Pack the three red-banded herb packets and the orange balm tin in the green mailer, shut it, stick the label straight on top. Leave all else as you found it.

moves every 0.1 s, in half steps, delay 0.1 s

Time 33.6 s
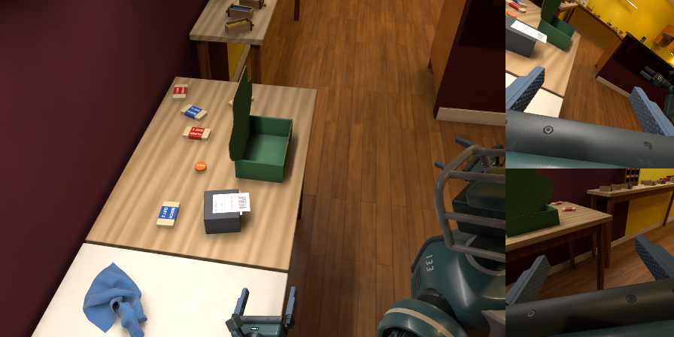C544 R651747527430507571569481569110e690796434 L509734396522507597593467482110e546783318

hold
R500496500 L500496500
R500486500e500486500 L500486500e500486500
R500472500e499470498 L500472500e501472502
R500460500e499460498 L500460500e500460500
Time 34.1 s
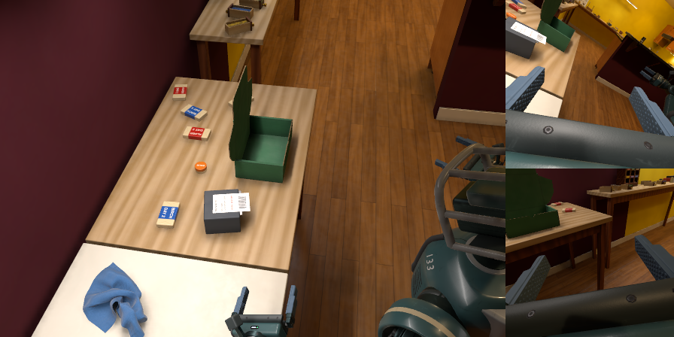C544 R651745527430507571569481569110e690795434 L508732396522507597593467482110e545782318

R500454500e504458505 L500452500e496456498
R500450500e506458508 L500450500e493454498
R500454500e504458505 L500454500e497458500
R500458500e500458500 L500458500e500458500
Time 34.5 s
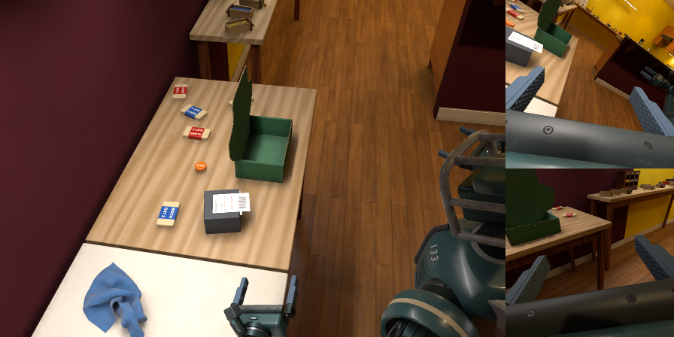C544 R651735527430507571569481570110e691786435 L508722396522507597593467482110e545772318

R500462500e499460498 L500462500e503460500
R500462500e499460498 L500462500e503460500
R500460500e499460498 L500462500e503460500
R500458500e500458500 L500460500e500460500
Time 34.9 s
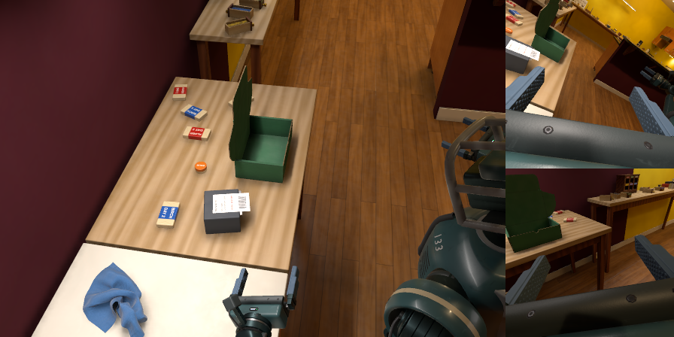C544 R651726527430507571569481570110e691777435 L508713396522507597593467482110e545763318

R500460500e500460500 L500460500e500460500
R500458500e500460500 L500458500e500458500
R500460500e499460498 L500460500e500460500
R500466500e496460495 L500464500e504462502
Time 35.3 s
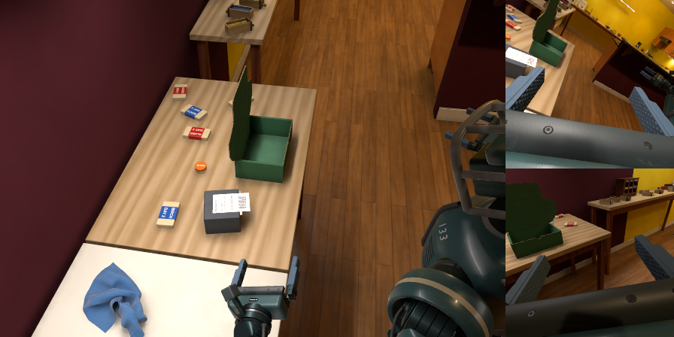C544 R651717527430507571569481570110e691768436 L508704396522507597593467482110e545754318

R500476500e491464489 L500476500e508468501
R500488500e494480492 L500488500e507482502
hold
hold
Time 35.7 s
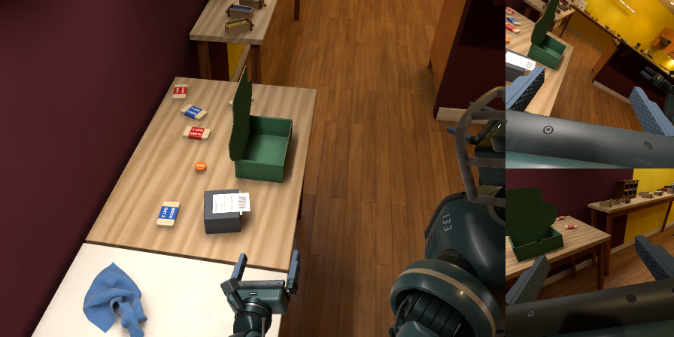C544 R651713527430507571569481570110e689761434 L509700396522507597593467482110e546748318

hold
hold
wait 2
R502498506503502497500
R506498513508506491500
